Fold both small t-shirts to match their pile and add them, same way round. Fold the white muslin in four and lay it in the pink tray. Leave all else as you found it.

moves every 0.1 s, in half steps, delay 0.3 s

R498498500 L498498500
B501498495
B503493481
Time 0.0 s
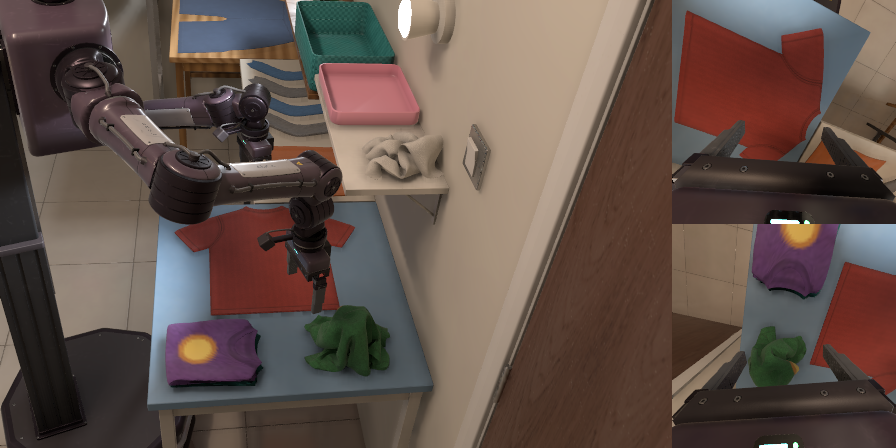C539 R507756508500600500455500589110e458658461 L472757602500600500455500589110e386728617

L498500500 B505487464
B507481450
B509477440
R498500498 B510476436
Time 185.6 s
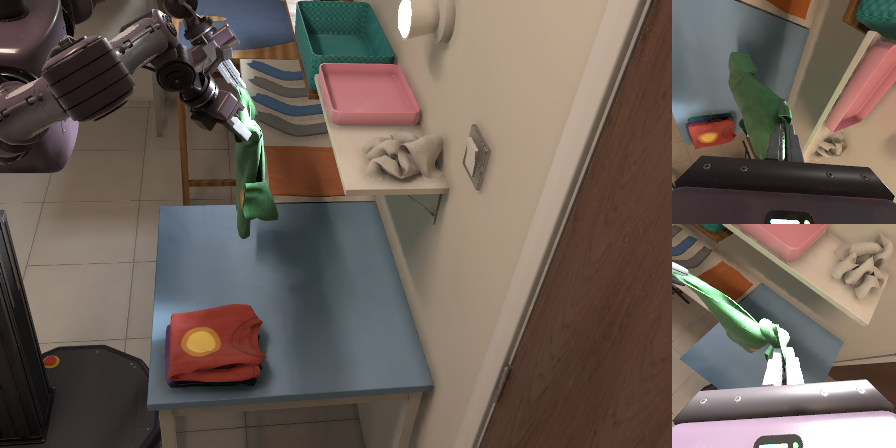C539 R472691547553579531573476436005e430615455 L465691594560578483578445529002e395656669

hold
hold
hold
hold
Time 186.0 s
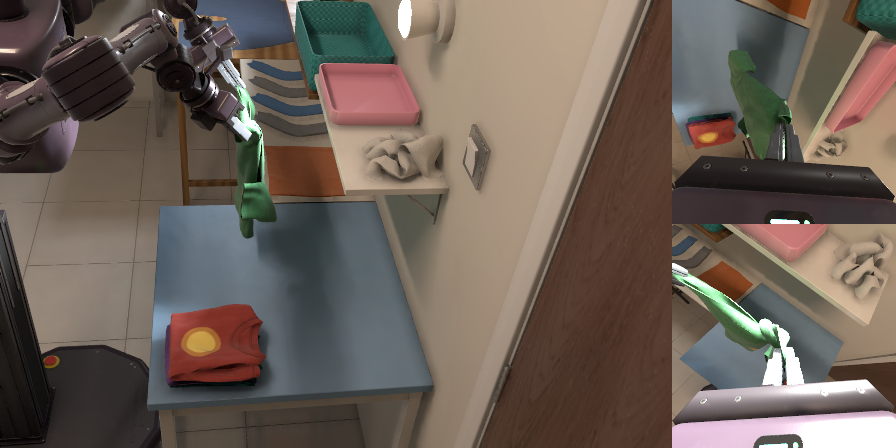C539 R472691547553579531573476436005e430615455 L465691594560578483578445529002e395656669

hold
hold
hold
hold
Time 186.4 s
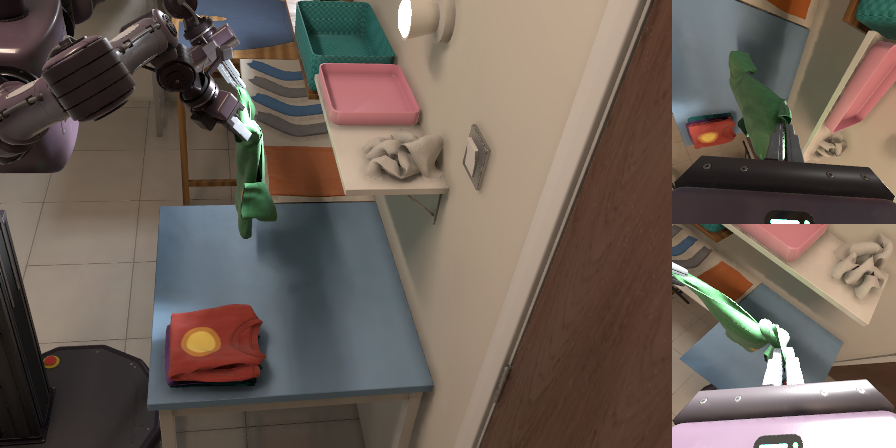C539 R472691547553579531573476436005e430615455 L465691594560578483578445529002e395656669

hold
hold
hold
hold
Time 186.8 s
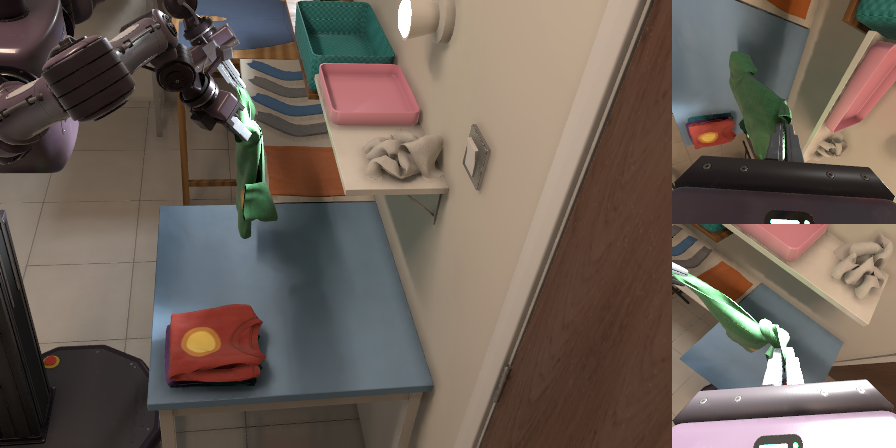C539 R472691547553579531573476436005e430615455 L465691594560578483578445529002e395656669

hold
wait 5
R496498497506502503500
R496498497513504506500
R498500500519508509500
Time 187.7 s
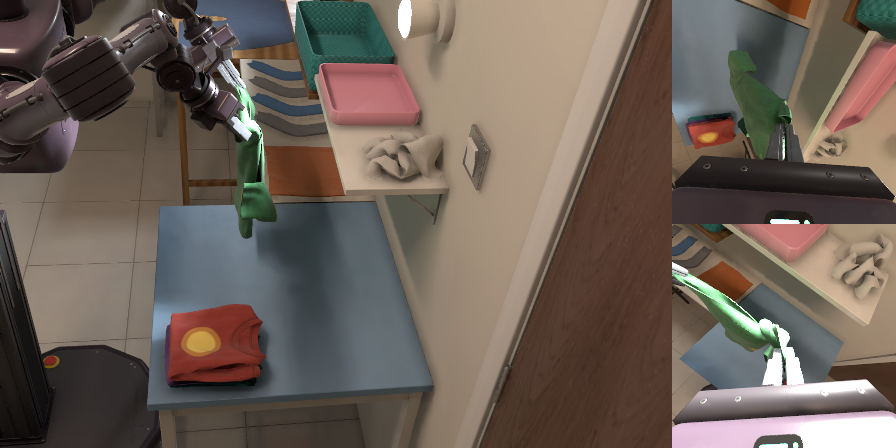C539 R472691547553579531573476436005e430615455 L465691594560578483578445529002e395656669

R498500500524512512500
R498498500528512515500
R498498498530512515500
R496498499530512515500
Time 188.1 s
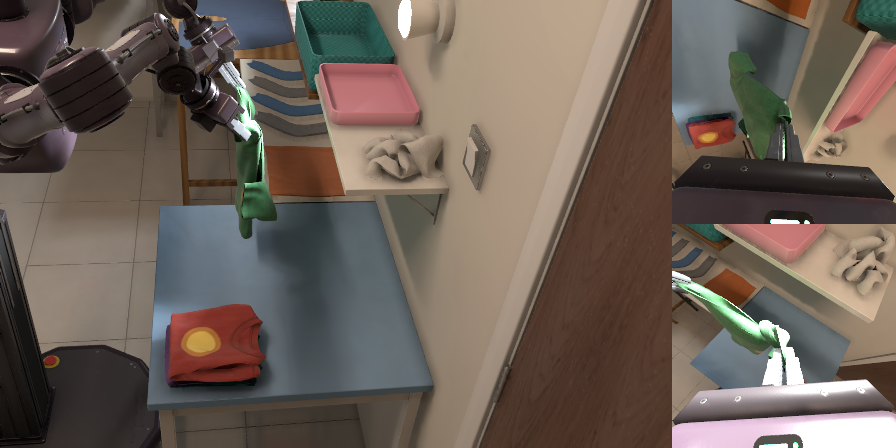C539 R472691548551578537571487430005e429619449 L465691594560578483578445529002e395656669

R496498499528512515500
R496498499528512517500
R498498502530512517500
R498498502530512515500e483532469
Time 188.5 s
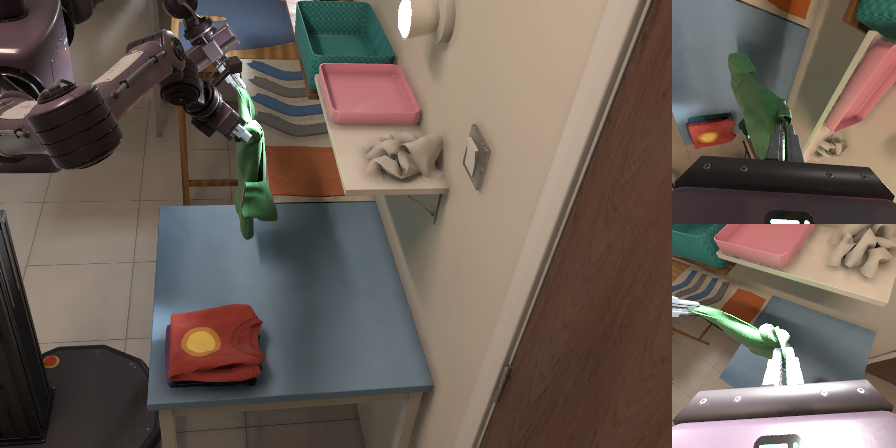C539 R472690548546574549564511424005e427628440 L465691594560578483578445529002e395656669

R498500500528512517500
R498498498523514520500
R498498500521516524500
R498498500519516523500
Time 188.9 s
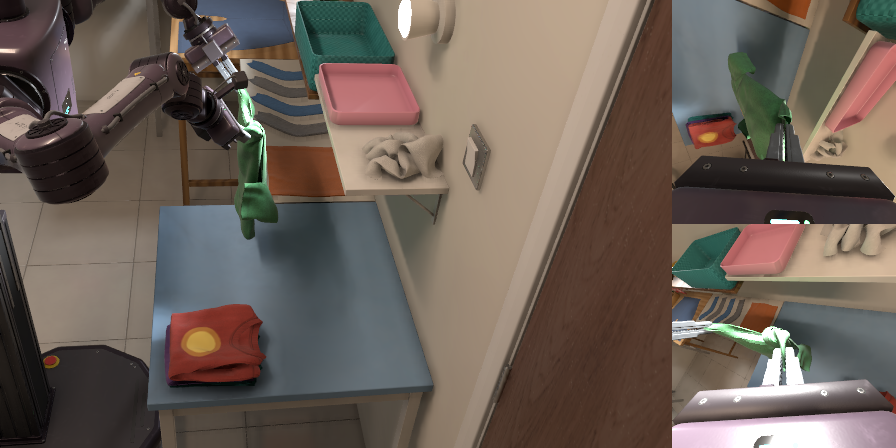C539 R472690548542567561554535423005e423635433 L465691594560578483578445529002e395655669

R498500500519516523500
R496498499518516525500
R496498499518516525500
R498498500518516525500
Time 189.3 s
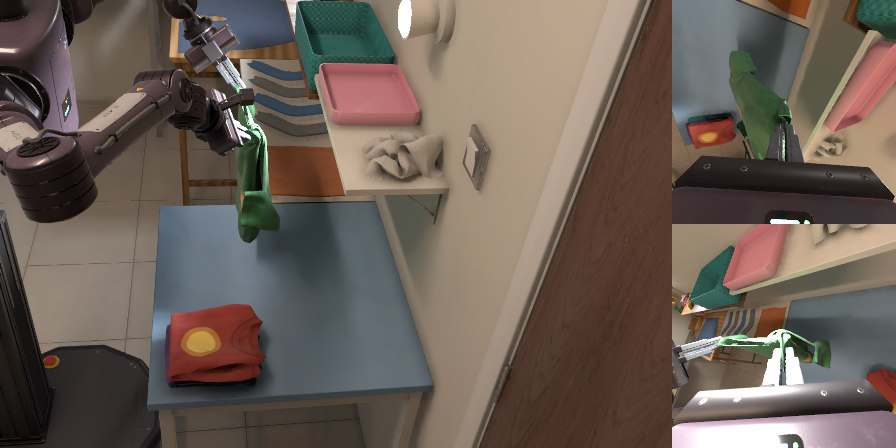C539 R472691548538564566537555425005e422639430 L465691594560578483578445529002e395655669

R498498500518516525500
R496500499519516523500
R498498500519516523500
R496498499518516525500
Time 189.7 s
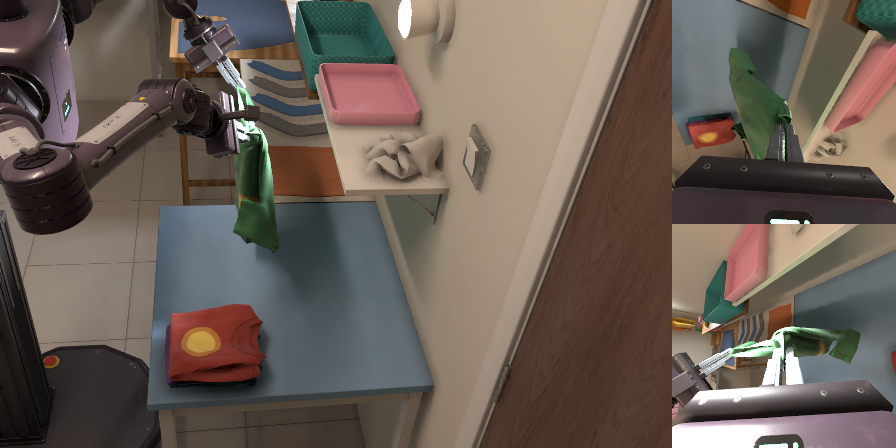C539 R472691548534562571515571431005e420642429 L465691594560578483578445529002e395655669

R498498500518516525500
R498500500518516525500
R498498500519516523500
R498498498519516523500
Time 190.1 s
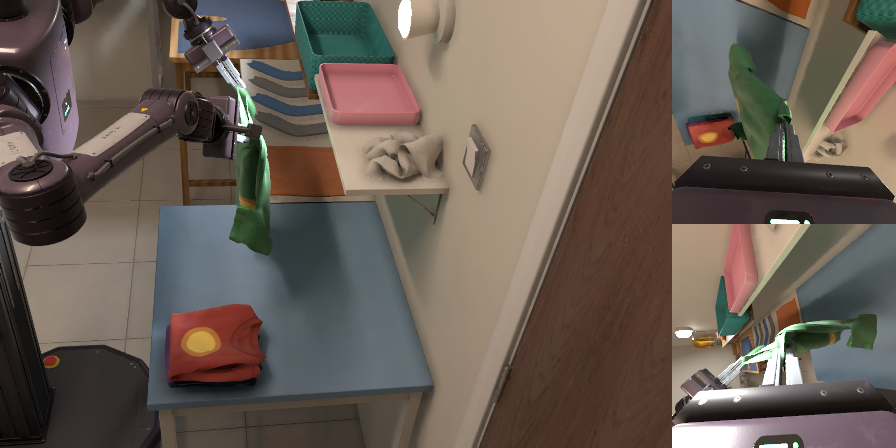C539 R472690548532558575493581441005e418646427 L465691594560578483578445529002e395655669

R496498499518516525500
R496498499518516525500
R496498499516516525500e496500499
R498500500512516526500
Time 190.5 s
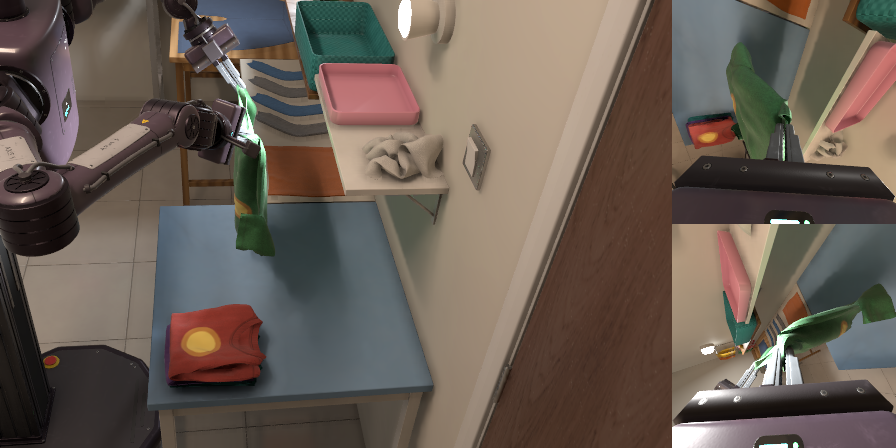C539 R472691548531553579471584455005e416649425 L465691594560578483578445529002e395655669

R498498500512518528500
R498500500512518528500
R498500500510518528500
R498498500510518528500
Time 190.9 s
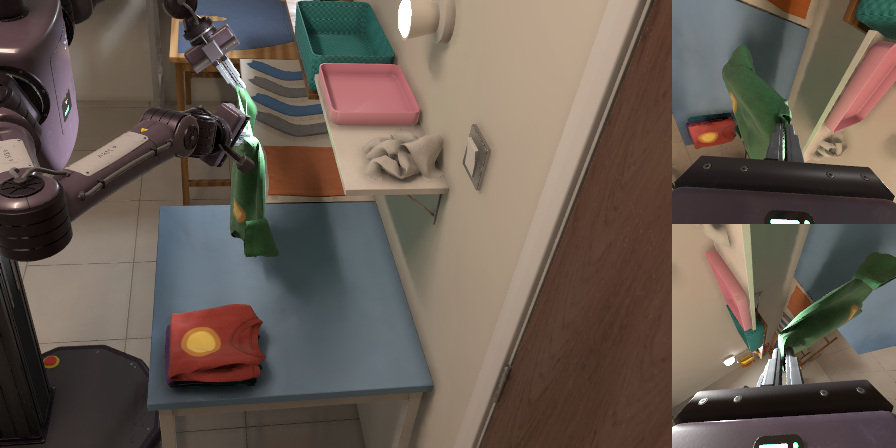C539 R472690548531550581449581470005e415649424 L465691593560578483578445529002e395655669

R496498499510516528500
R496498497510516528500
R498498498512518528500
R498498498512518528500
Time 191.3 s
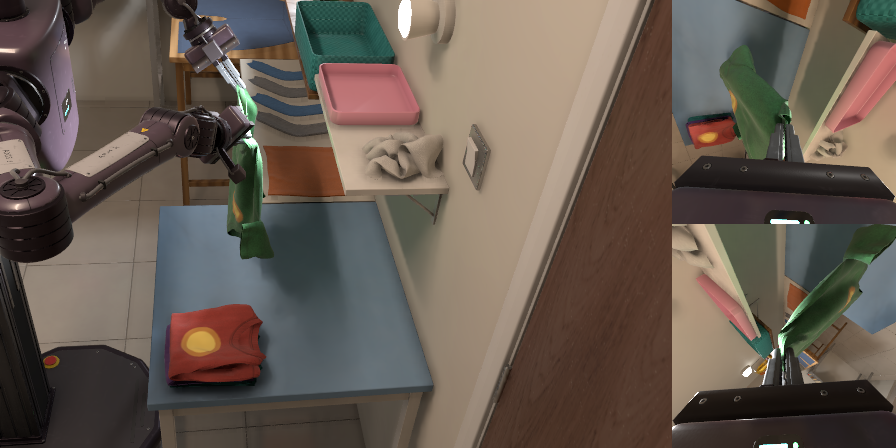C539 R472691548531550581430569484005e416649424 L465691594560578483578445529002e395655669

R498498500510518528500
R498498500510518528500
R498500500510518526500
R496500497510516526500
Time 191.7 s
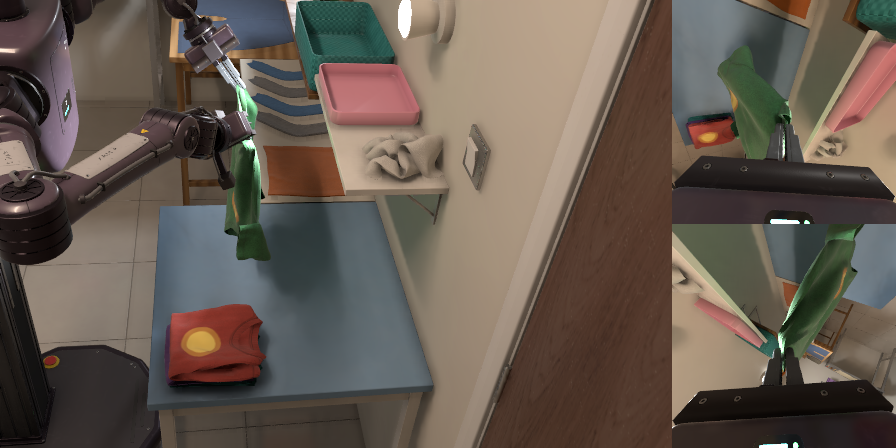C539 R472690547531550581415553500005e415650424 L465691593560578483578445529002e395655669

R496498497512516528500
R498498498512518528500
R498498500510516526500
R496498499507512519500
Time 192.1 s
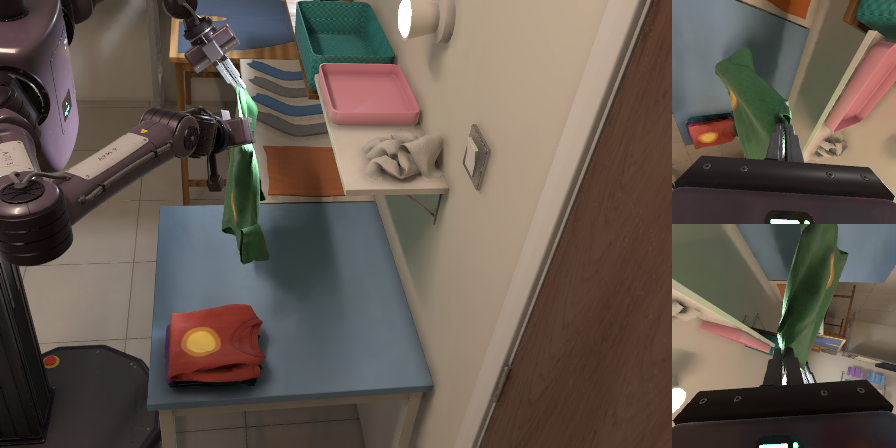C539 R472691547531550581407533515005e415651424 L465691594560578483578445529002e395655669

R496498499504508515500
R498498500503504509500
hold
R498500500
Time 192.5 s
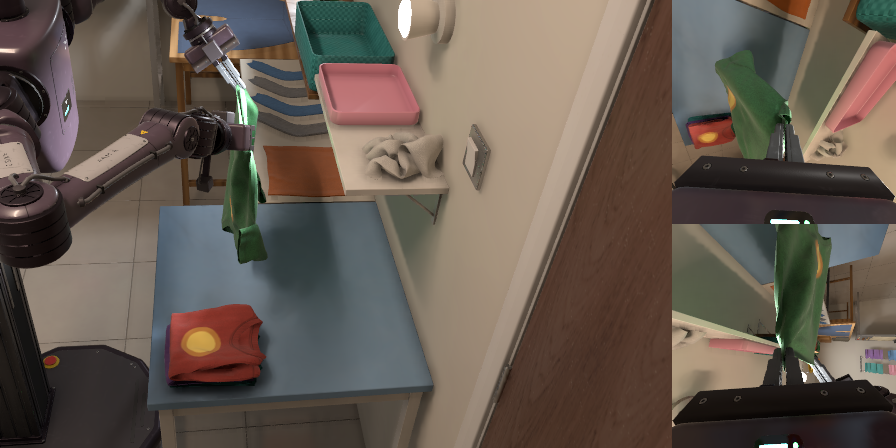C539 R472690547531550581405515527005e415651424 L465691594560578483578445529002e395655669

hold
hold
hold
hold
R498498502
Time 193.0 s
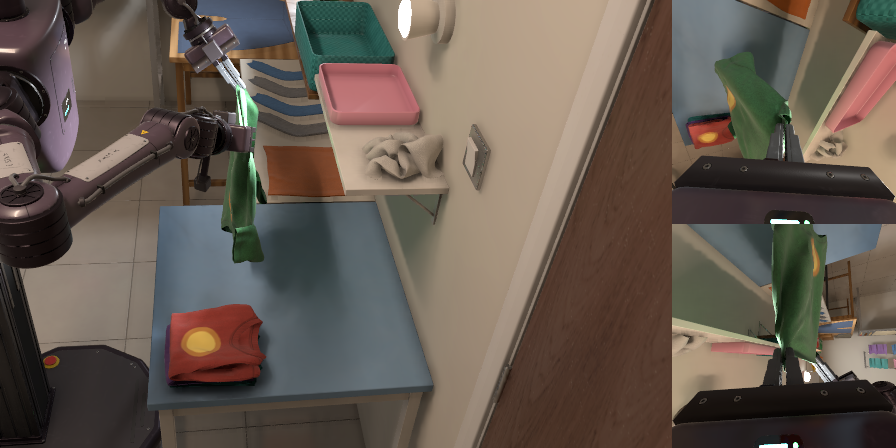C539 R472691547530550581405512528005e415651424 L465691594560578483578445529002e395655669

hold
hold
hold
hold
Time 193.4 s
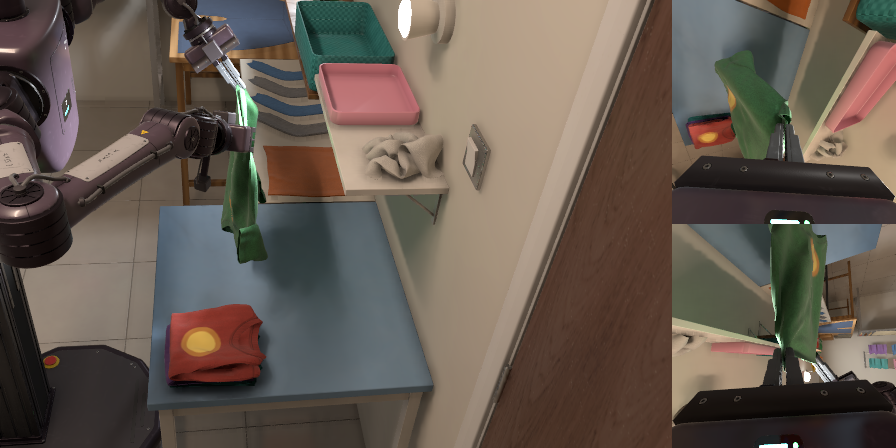C539 R472691547530550581405513528005e415651424 L465691594560578483578445529002e395655669

hold
hold
hold
hold
hold
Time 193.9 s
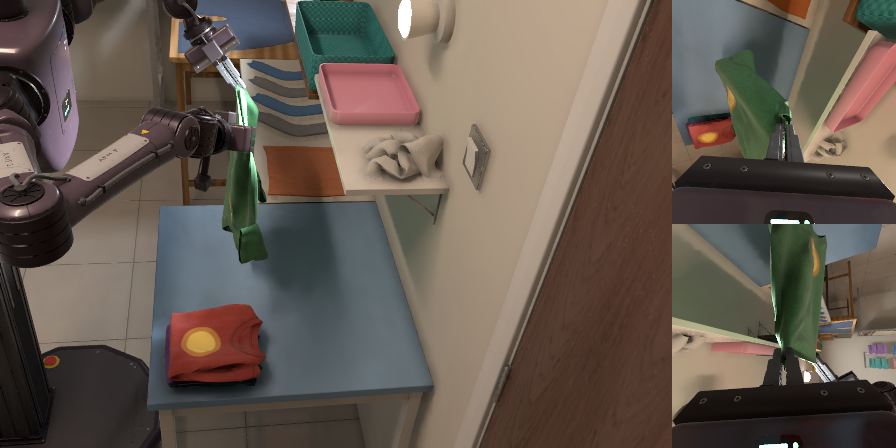C539 R472691547530550581405513528005e415651424 L465691594560578483578445529002e395655669

hold
hold
hold
hold
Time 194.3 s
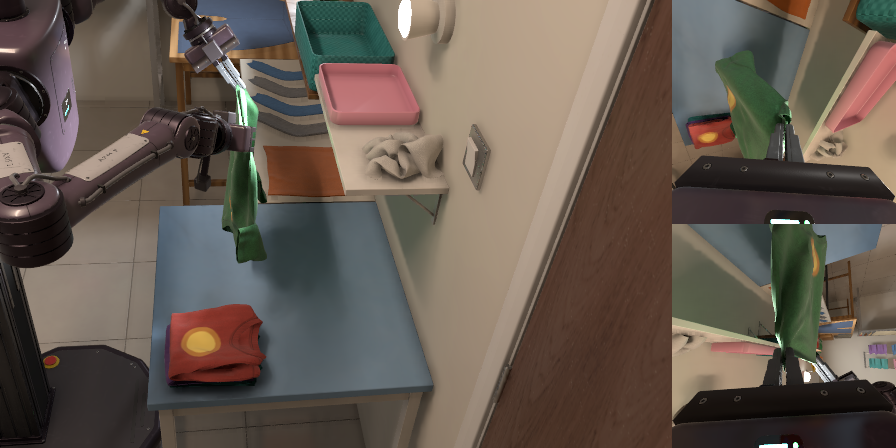C539 R472691547530550581405513528005e415651424 L465691594560578483578445529002e395655669

hold
R498500500497504495500e505490505 L498498500500500498500e496494501
R498500500491506491500 L500498500499498496500e491492505
R502498500486506486500 L504500503495496491500e485498506
R506500503481508481500 L508502503494496487500
R512502504479512478500 L512502504494496487500
R517504505479512478500 L515502504494496487500
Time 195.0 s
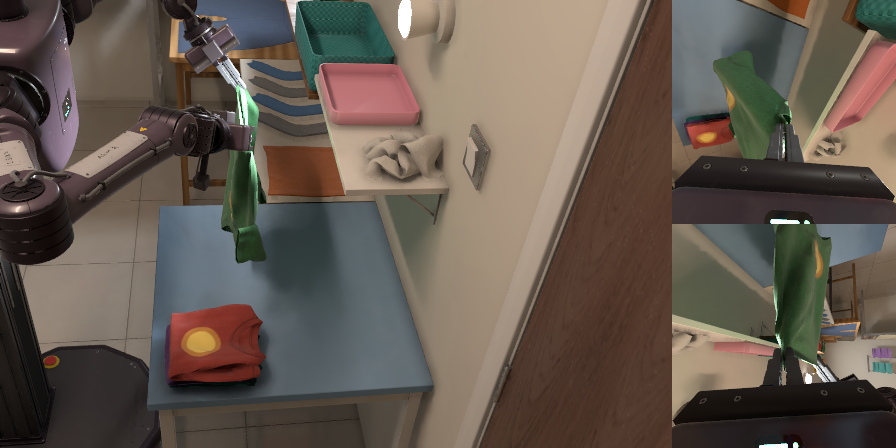C539 R473691547535552578406518530005e416649425 L466690593562576483577444531002e393654670

R524506504477512478500 L521504505494496487500
R526506504477512478500 L525506506494496487500
R528506504479510478500 L527508506494494487500
R530508503479510478500 L529508507494494485500
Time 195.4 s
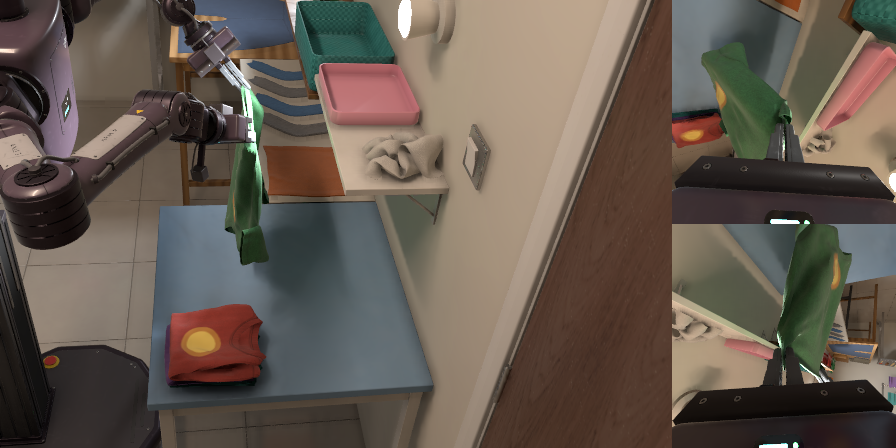C539 R476692548549557566413538533005e424644431 L469692594570569482570439536002e389657671

R532510503477512478500e544470554 L532508505494496485500
R534510505479512478500e544472558 L531508507496496487500
R534510505483510479500e538482555 L533510507496494487500
R538514504487510482500e533492548 L538514506496494485500
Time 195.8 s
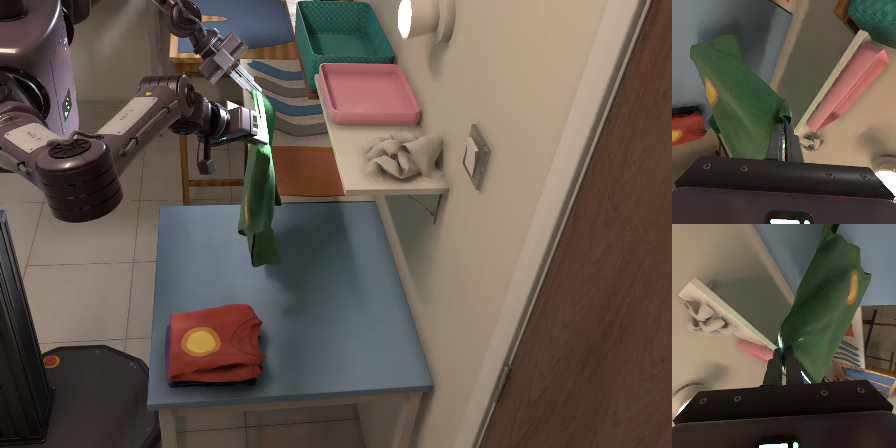C539 R483694549563557552424556531005e433639440 L476694596577561482562434541002e386661672

R546522503492510485500e529508537 L546520505498494486500
R554530506498508488500e524520526 L554528506500494486500
R560536505502508488500e523526524 L562534506502494486500
R564538506502506486500e522524526 L566538508502494486500
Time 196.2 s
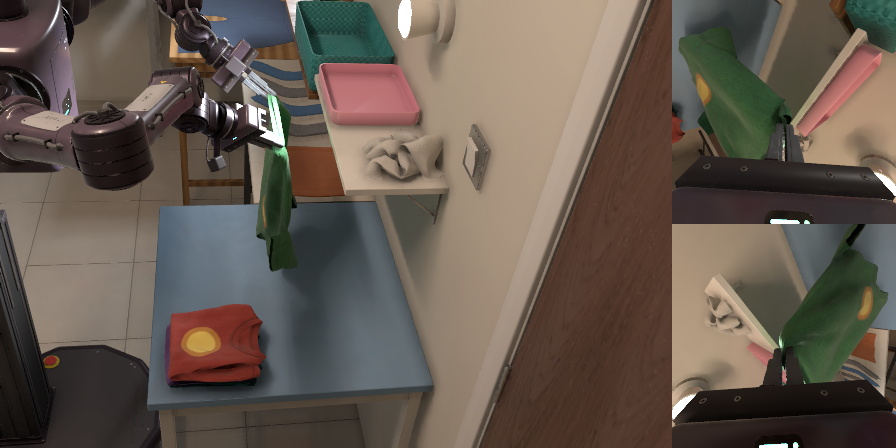C539 R492697551575553540435570529005e440637450 L485697598583553484554429546002e385665672

R567536509502506488500e520520527 L567536509502494488500
R566532508502504490500e521520532 L565532510502494490500
R550536506503504492500e518522527 L549534508502496490500
R528540502503502494500e516520525 L528540502
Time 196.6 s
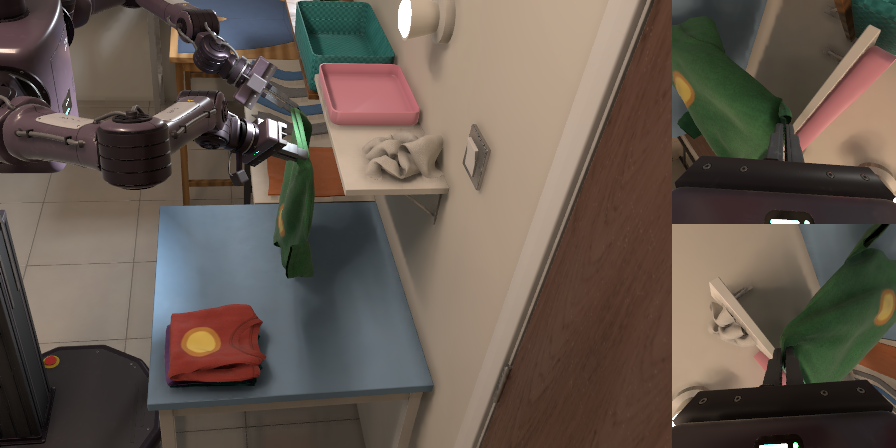C539 R506705553582545536444576533005e445642456 L499705600588546489545424547002e390671670

R500550498500500498500e513520520 L500550498
R477558494500498502500 L477558492500502502500
R459556491499496506500e503534494 L459554491499502504500
R449548492499496506500e498534486 L449546490499504506500
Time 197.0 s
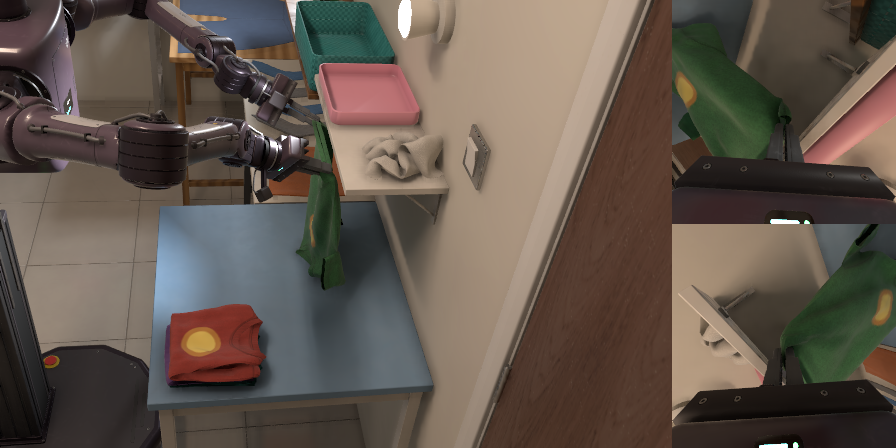C539 R516714554585541534448578535005e448646461 L509714601591541491540422547002e394675667

R443544489501496506500e495530481 L441544491499504508500
R441542489501496508500e493536479 L441542491499504508500
R443544491499496508500e493536481 L443544491499504508500
R445546491499496508500e493542483 L445546491499504508500e490506500
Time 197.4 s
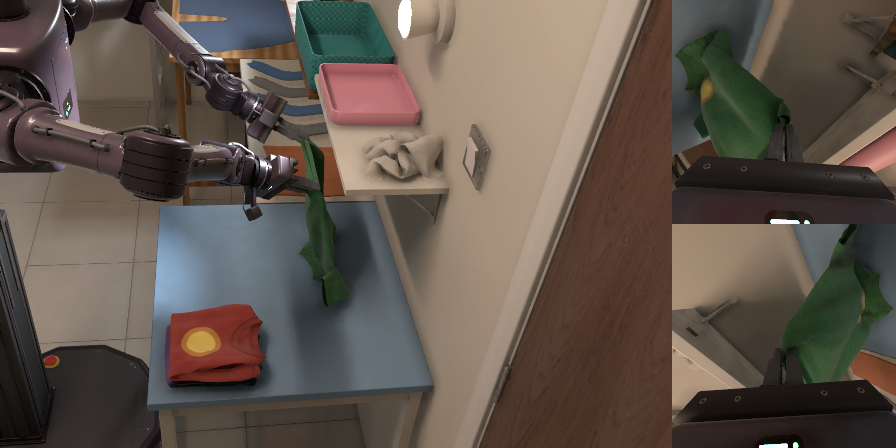C539 R507726553582545536444576533005e447652458 L500726600589545489544424547002e389677669

R447546492499496508500e489548480 L449546492499504508500e483508503
R447546492499496508500e490542484 L449546492499504508500e481510503
R447548490499496508500e488542486 L447546492499504508500
R447548492499494508500e484546483 L445546491499504508500
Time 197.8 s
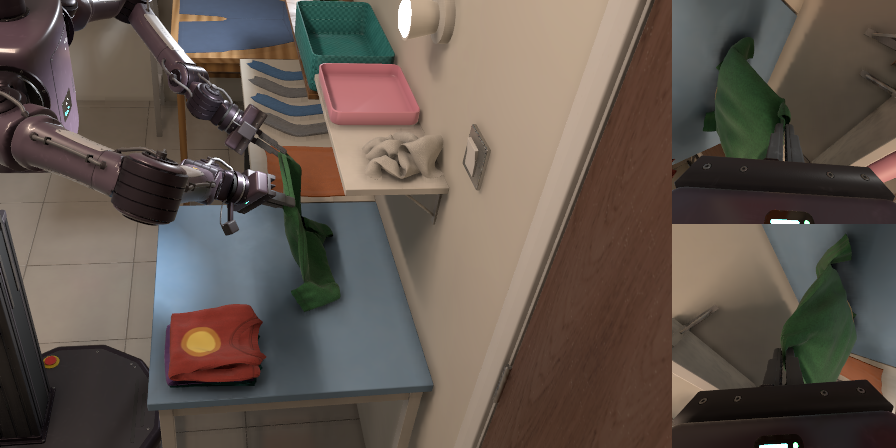C539 R495736551578550538438572531005e445661453 L488736598585550486550427546002e384678670

R447546492499496508500e486542488 L445548491499506508500
R447548492499496508500e485540490 L449548492499506508500
R447548492499496508500e480548487 L449548492499504508500
R449548490499496506500e476550486 L447548492499504508500
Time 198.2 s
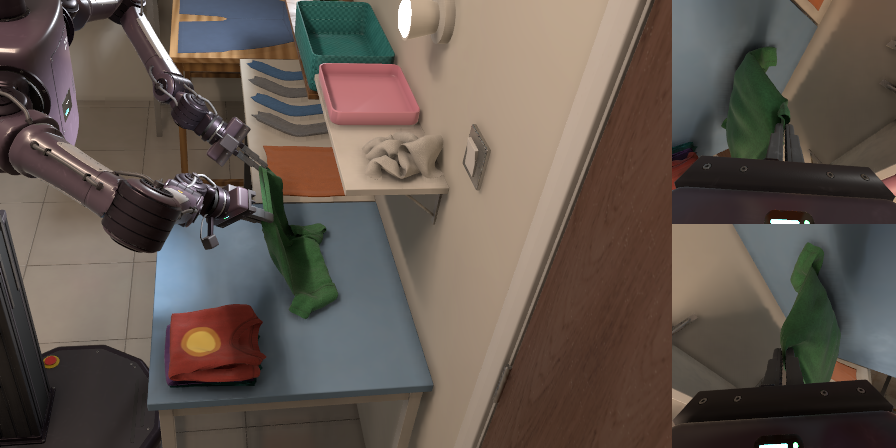C539 R483747550573555540433569527005e442670450 L476747596581555483557431545002e380679671

R449548490499496506500e479544491 L447548492499504508500
R449548492499496508500e479540493 L449548492499504508500
R446548494499496508500e479540495 L449548492499504508500
R449548492501496508500e475538492 L449548492499504508500
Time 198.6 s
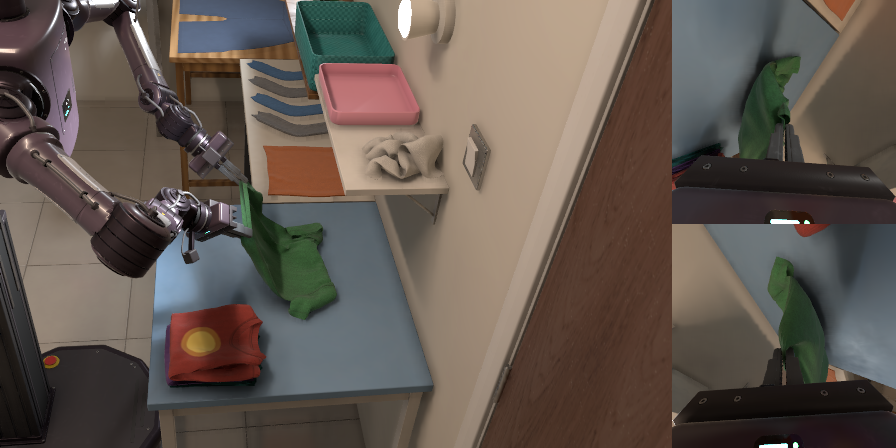C539 R472758548568560542428565525005e438680448 L465758595577560479562435544002e377682671

R447550492501494508500e478534497 L447548492499504508500
R449548490499496508500e486526502 L447548492499504508500
R447548492499496508500e480530497 L449548492498506510500
R447548492498494510500e477530494 L449548492498506510500
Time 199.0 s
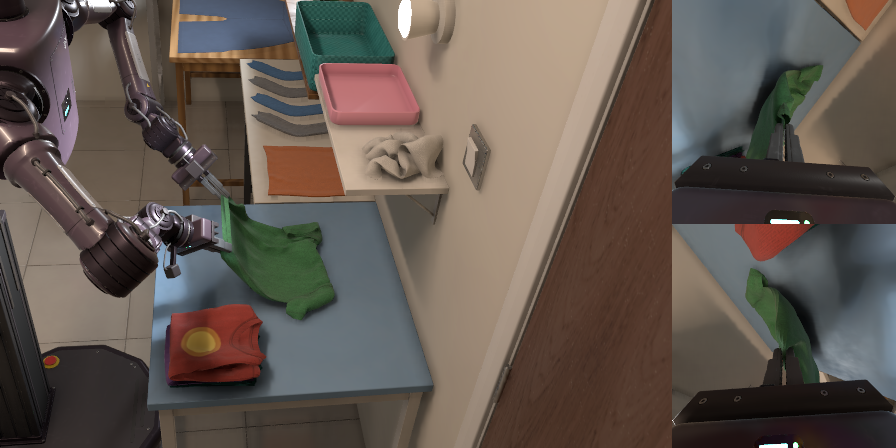C539 R461769546563564544423560522005e433689447 L454769593573564476567439543002e376684670

R449548492498494510500 L447548492498506510500
R449546492498494510500 L447546492498506510500
R445548491498494510500e476526498 L447546492498506510500
R445546491498496510500e470528495 L447546492500504510500
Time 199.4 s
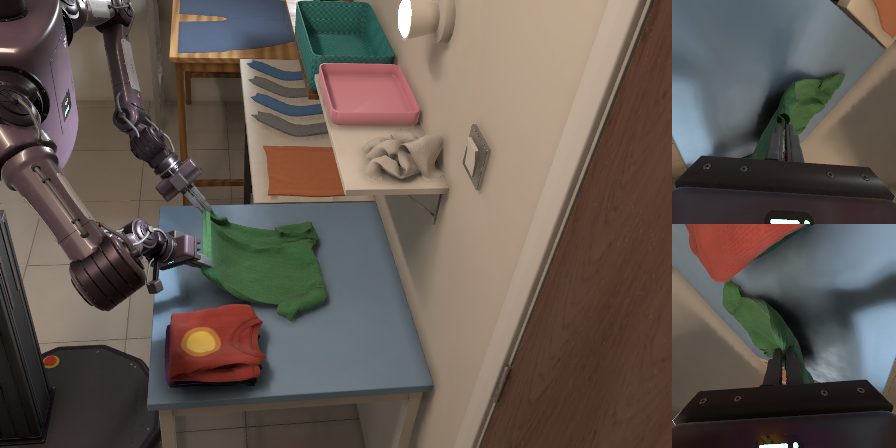C539 R450779545557569545419555518005e429695446 L443779591567569473573445540002e374687669

R447544490498496510500 L447544492498504510500
R449538492498494510500 L449540492498506510500
R459532493499494508500 L459532493498506510500
R470522495499496506500 L470520495499504508500
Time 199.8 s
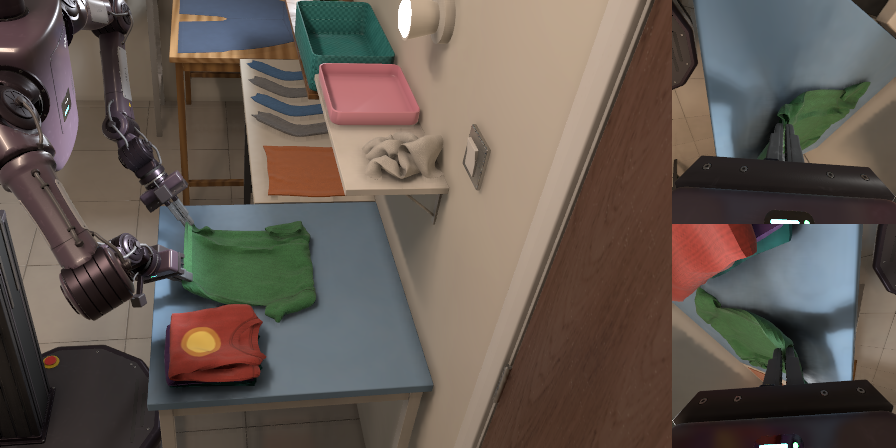C539 R438790543550573547414549514005e424700446 L431790590561573470578451538002e374691668

R485510496 L482510497
R492502497500500502500
hold
hold
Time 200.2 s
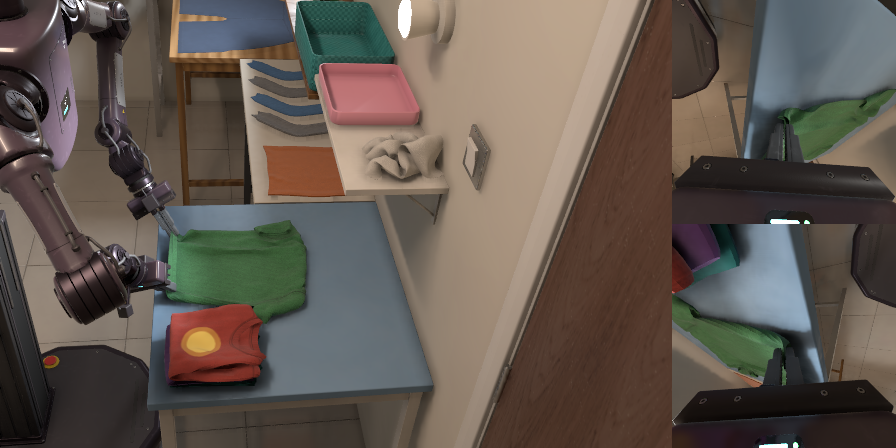C539 R431796542544576548411544511005e422702447 L424796589555576467582456536002e373692667

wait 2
R500500498
L500500502
R500500498
hold
L498498500
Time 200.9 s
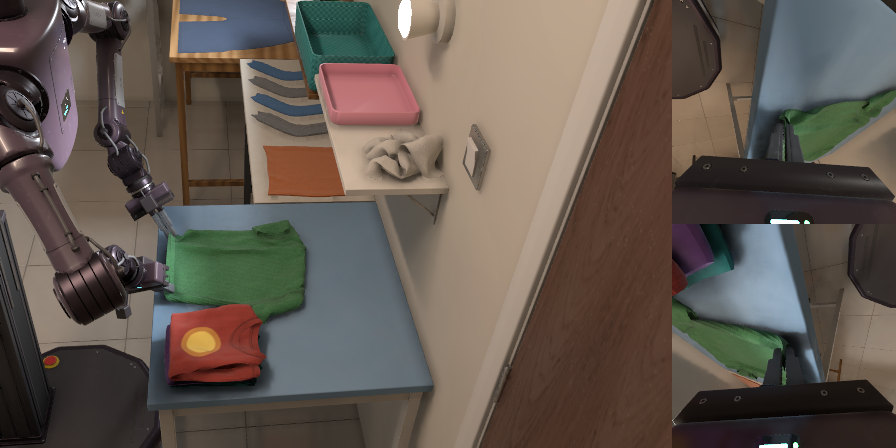C539 R430796542544576548411544511005e422702447 L423796589555577467582456536002e373692667

hold
R504494501 L502492500
R512482502500502498500 L510482502500498498500
R522468501501504494500 L522468503501496494500
R532454503501504492500 L534454505501496492500
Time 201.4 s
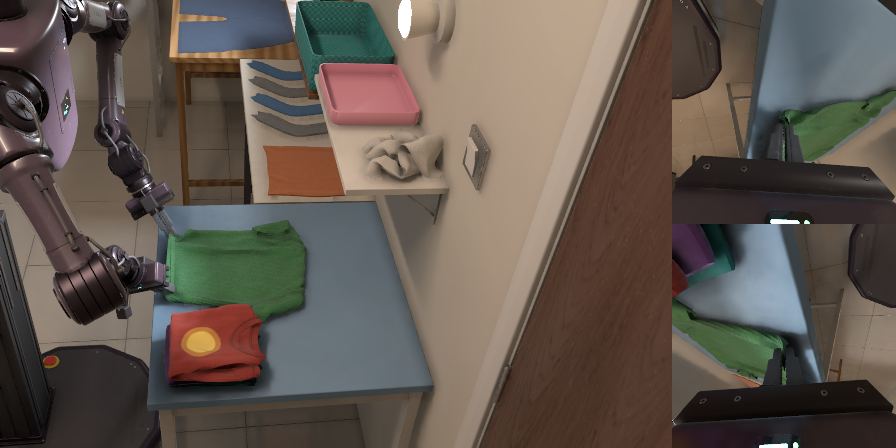C539 R431796542544576548411544511005e422702446 L424796589555576467582456536002e373692667

R540446504502504490500e513478492 L540444504502496490500
R542442505502504490500e513478494 L542442505502496490500
R541440507502506490500e511478492 L543442507502494490500
R544440505502506490500 L543440507502494490500
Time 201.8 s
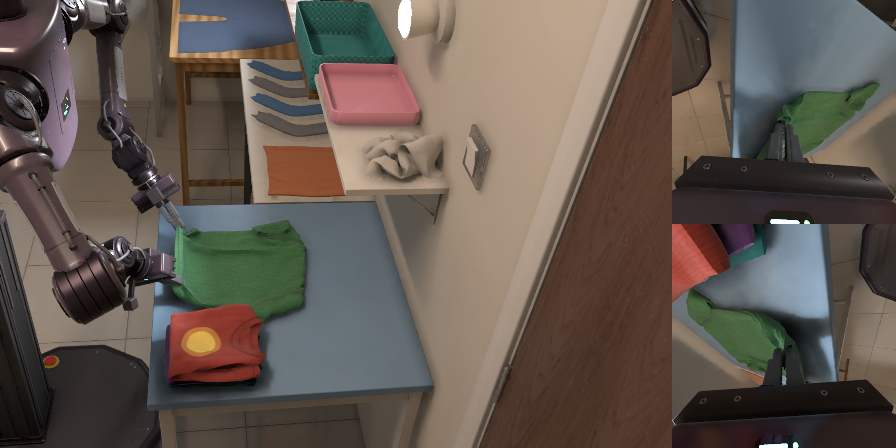C539 R438787543549573547414549514005e424698444 L431787590560574469579451538002e372688669

R544440505501504492500 L542440505501496492500
R542440505501504492500 L542440505501496492500
R542442505501504492500 L542442505501496492500e507478507
R541442507501504492500 L543440507502496490500
